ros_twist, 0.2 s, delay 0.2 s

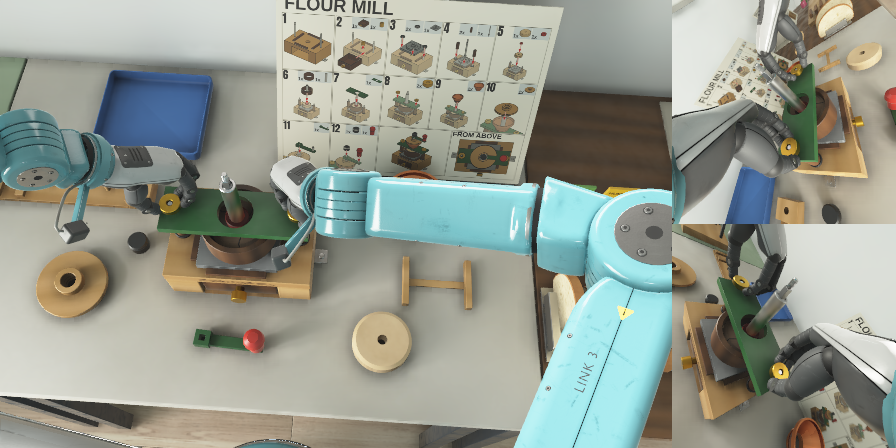R 470 -64 168, 0 -1 -100, 84 55 0, 22, tips 16 28 124, 24 65 125, 6 65 125. L 473 117 168, 0 1 -100, -55 84 1, 23, tips 15 -27 124, 24 -66 125, 6 -65 124. Base. Camera 111 -128 918, 42 1 -91, 6 -100 2

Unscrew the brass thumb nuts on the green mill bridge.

right_twist: {linear: {x: 0.000, y: 0.003, z: 0.001}, angular: {x: 0.04, y: -0.02, z: 1.02}}
right_gripper: {position: 0.007}
right_thumb: {thumb_x: -0.004, thumb_y: -0.013, thumb_z: 0.005}
right_index: {index_x: 0.000, index_y: 0.000, index_z: 0.000}
right_middle: {middle_x: -0.002, middle_y: 0.005, middle_z: 0.001}
left_twist: {linear: {x: 0.003, y: 0.000, z: 0.005}, angular: {x: 0.00, y: 0.00, z: 1.01}}
left_gripper: {position: 0.006}
left_thumb: {thumb_x: 0.002, thumb_y: -0.005, thumb_z: -0.005}
left_index: {index_x: 0.000, index_y: 0.000, index_z: 0.000}
left_middle: {middle_x: 0.000, middle_y: 0.005, middle_z: 0.000}
cmd_vel: {linear: {x: 0.000, y: 0.000}, angular: {z: 0.00}}
